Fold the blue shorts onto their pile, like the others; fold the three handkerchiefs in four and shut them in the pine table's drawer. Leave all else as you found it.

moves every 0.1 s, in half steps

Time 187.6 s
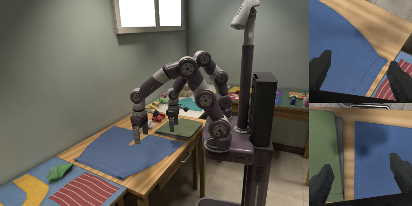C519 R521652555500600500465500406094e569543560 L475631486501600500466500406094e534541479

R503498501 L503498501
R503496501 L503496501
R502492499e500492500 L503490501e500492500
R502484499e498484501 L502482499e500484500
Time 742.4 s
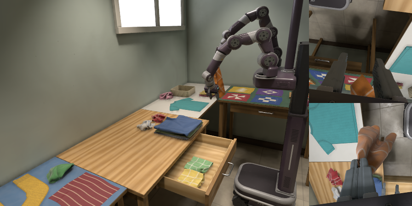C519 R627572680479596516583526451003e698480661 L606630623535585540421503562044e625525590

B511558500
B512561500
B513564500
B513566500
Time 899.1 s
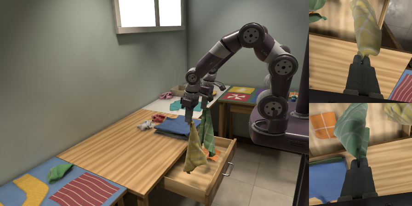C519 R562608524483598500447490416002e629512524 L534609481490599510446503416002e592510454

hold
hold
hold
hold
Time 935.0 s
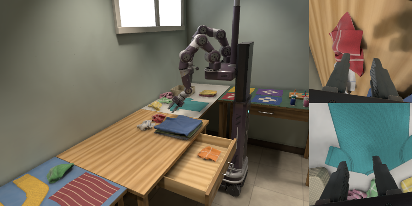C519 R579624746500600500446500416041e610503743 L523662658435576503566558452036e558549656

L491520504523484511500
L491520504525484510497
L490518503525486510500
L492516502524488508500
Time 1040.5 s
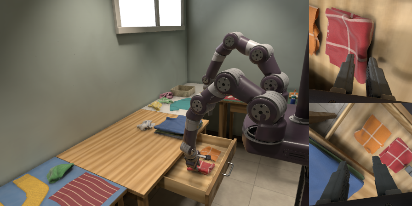C519 R580635565500600500530500405040e606519537 L549694504528585544454552429023e548579463

L493470490492500506500
L493464490487500509503
L495456489485500510500
L496448491483500511500
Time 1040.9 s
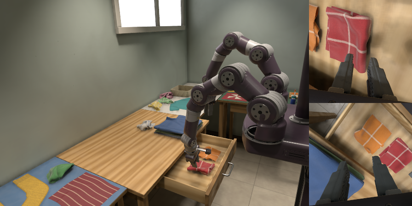C519 R580635565500600500530500405040e606519537 L547686502523590537451543424026e550568464

L494442492483500511500
L494438492482500509504
L491438491482500509500
L490438489485502510500
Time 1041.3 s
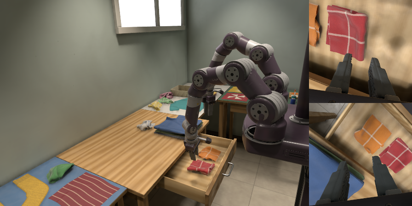C519 R580635565500600500530500405040e606519537 L545673500515596525448529420030e552552468

L488440490485502510500
L487440491484500508503
L484440490486500507500
L480440492487500509500
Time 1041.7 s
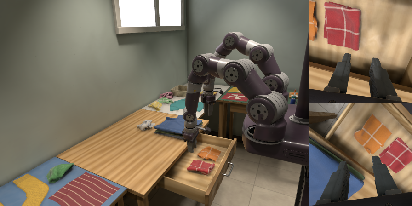C519 R580635565500600500530500405040e606519537 L541658498508599514446516417033e552538471

L477440494487500509500
L472438494486500507500
L472442494486500507500
L474450493488500508503
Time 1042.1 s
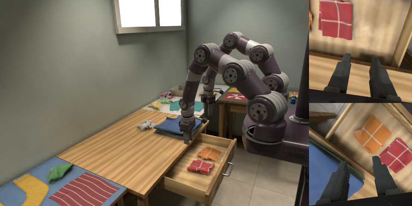C519 R580635565500600500530500405040e606519537 L536646497502600504445505416034e554527470

L479460495492500506500
L485472496493500504500
L492484497
hold
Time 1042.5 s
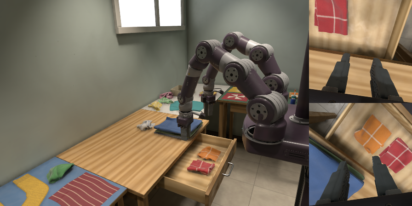C519 R580635565500600500530500405040e606519537 L533641497500600500445500416036e555524468

hold
hold
B503500500
B510499500
B521498500
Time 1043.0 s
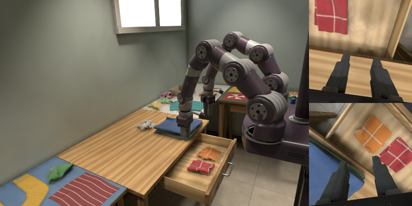C519 R579634566500600500530500405040e604519538 L532640497500600500445500416036e554524469

B532497500
B541496499
B549495499
B555495499
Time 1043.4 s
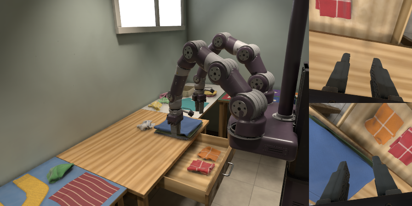C519 R565635577500600500530500405040e591519549 L518641509500600500445500416036e540524480

B558495499
B559495499
B558495500
B554495500
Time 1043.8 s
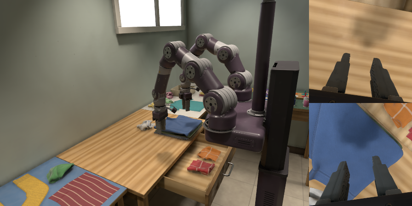C519 R545635593500600500530500405040e571519564 L497641525500600500445500416036e520524496

B549495499
B542496499
B532497500
B521498500
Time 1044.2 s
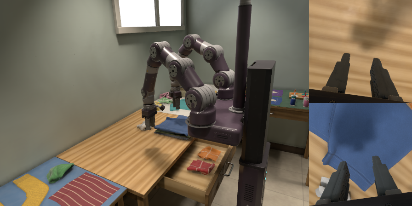C519 R530635605500600499530499404040e557519576 L483641537500600500445500417036e506523507

B511499500
hold
hold
hold
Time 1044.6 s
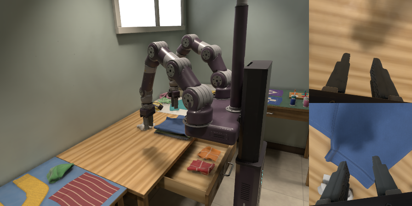C519 R529635606500600500530500404040e555519577 L481641538500600500445500417036e504523509

hold
R482504509500506500500
R467508519500510500503
R453514528500516500500
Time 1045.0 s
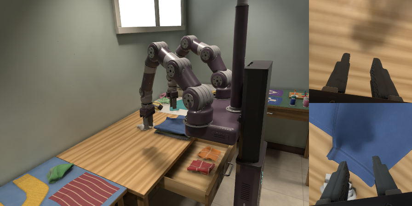C519 R525636608500600499526499403043e552521579 L481641538500600500445500417036e503524509

R441518534500522500500
R436520537501524502500
R439522535503524501500
R445524532503524501500
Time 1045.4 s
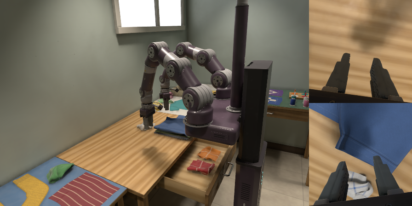C519 R513640615500600499511499401043e545531583 L481641538500600500445500417036e504524509

R447524529501524502504
R453524526501524502500
R458526523501524502500
R465526520501524502500
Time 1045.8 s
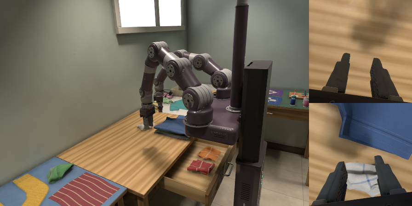C519 R501647623501600499491499400047e539543587 L481641538500600500445500417036e504524509

R470526517501522502500
R475528513503516501500
R479530511503510501500
R480530510501508502500
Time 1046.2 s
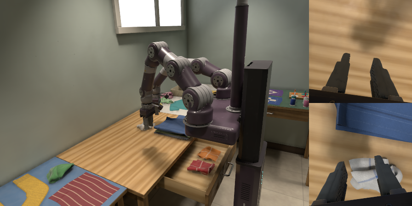C519 R496653626501600500479500402047e536553588 L481641538500600500445500417036e504524509

R480530510502508504500
R482534509502508504500
R486534507501508502500
R487534506501508502500
